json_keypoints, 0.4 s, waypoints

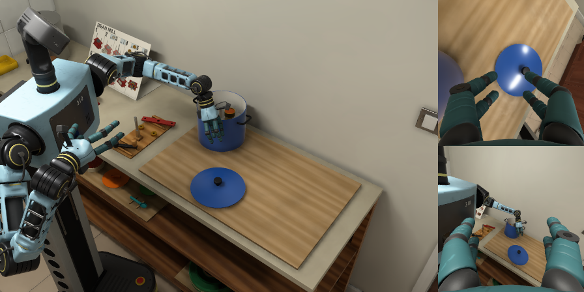R 296 -118 591, -7 99 -10, 96 10 27, 112, tips 19 -66 131, 19 66 131, -19 66 131, -19 -66 131. L 443 408 197, 39 -24 -89, 19 -92 33, 42, tips 19 29 131, 19 -29 131, -19 -29 131, -19 29 131. Base. Camera 934 -869 1363, -26 70 -66, 94 35 0
{"right": {"points": [304.7, -237.2, 603.5, 232.8, -124.7, 573.4, 358.8, -111.6, 609.4], "thumb": [18.6, -65.8, 131.2], "index": [18.6, 65.7, 131.2], "middle": [-18.6, 65.7, 131.2], "ring": [-18.6, -65.7, 131.2]}, "left": {"points": [397.1, 437.1, 304.3, 449.2, 379.3, 207.8, 437.6, 436.8, 187.1], "thumb": [19.1, 29.1, 130.6], "index": [18.6, -29.2, 131.1], "middle": [-18.6, -29.4, 130.7], "ring": [-18.6, 29.1, 131.0]}, "base": [0.0, 0.0, 0.000]}

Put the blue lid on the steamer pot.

{"right": {"points": [304.7, -237.5, 603.3, 232.8, -124.9, 573.3, 358.8, -111.9, 609.5]}, "left": {"points": [408.8, 375.2, 246.2, 468.0, 312.0, 157.5, 481.9, 371.7, 146.2], "thumb": [19.1, 29.0, 130.7], "index": [18.6, -28.8, 131.1], "middle": [-18.6, -29.7, 130.7], "ring": [-18.6, 28.9, 131.1]}, "base": [0.2, -0.1, 0.000]}
